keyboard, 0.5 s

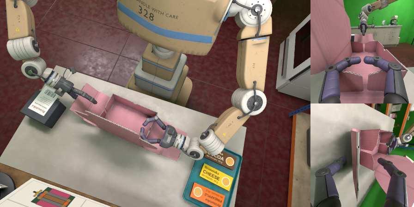R -229 786 303, 73 61 -32, 56 -79 -24, 80, tips 0 -49 146, 0 48 146. L -8 777 201, -92 4 38, 38 -1 92, 5, tips 0 11 129, 0 -10 130. Base. Camera 854, 6 93 36, 100 -6 0

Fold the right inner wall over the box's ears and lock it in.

R> d19 r37 s9 k3 l7 L> x1
